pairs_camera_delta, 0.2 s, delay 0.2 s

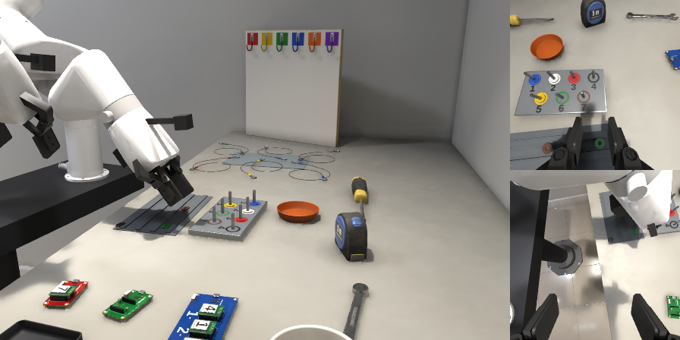R -345 -42 670, 11 75 65, 92 16 -35, 89. L -145 32 810, 57 82 3, -32 26 -91, 34. Camera 336, 0 -96 -28

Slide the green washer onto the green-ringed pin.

R: position x=+0 y=+0 z=+0 rotation rx=+0.0 ry=+0.1 rz=+0.0 | L: position x=-23 y=+36 z=+10 rotation rx=-0.3 ry=-4.1 rz=-3.5
